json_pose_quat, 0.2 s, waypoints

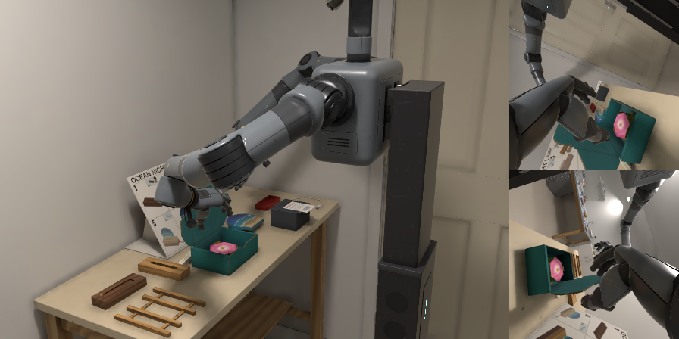R 516 -112 205, 30 63 -71, -65 68 33, 53, tips 16 12 124, 27 82 125, 6 81 125, -13 40 67. L 415 165 201, 28 -48 -83, 47 82 -32, 71, tips 17 -5 124, 28 -96 126, 6 -90 125, -13 -40 66. Base. Camera -369 1287 762, 47 -83 -29, -87 -49 -2
{"right": {"position": [0.516, -0.112, 0.205], "rotation": [0.262, -0.289, 0.879, 0.273], "gripper": 0.053, "thumb": [0.016, 0.012, 0.124], "index": [0.027, 0.082, 0.125], "middle": [0.006, 0.081, 0.125], "ring": [-0.013, 0.040, 0.067]}, "left": {"position": [0.415, 0.165, 0.201], "rotation": [0.197, 0.206, 0.934, -0.215], "gripper": 0.071, "thumb": [0.017, -0.005, 0.124], "index": [0.028, -0.096, 0.126], "middle": [0.006, -0.090, 0.125], "ring": [-0.013, -0.040, 0.066]}, "base": [0.000, 0.000, 0.000]}

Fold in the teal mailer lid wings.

{"right": {"position": [0.516, -0.111, 0.205], "rotation": [0.262, -0.285, 0.881, 0.271], "index": [0.027, 0.081, 0.125], "middle": [0.006, 0.080, 0.125]}, "left": {"position": [0.443, 0.177, 0.207], "rotation": [0.225, 0.241, 0.914, -0.238], "gripper": 0.064, "thumb": [0.017, -0.007, 0.124], "index": [0.027, -0.087, 0.125], "middle": [0.006, -0.085, 0.125], "ring": [-0.013, -0.040, 0.067]}}
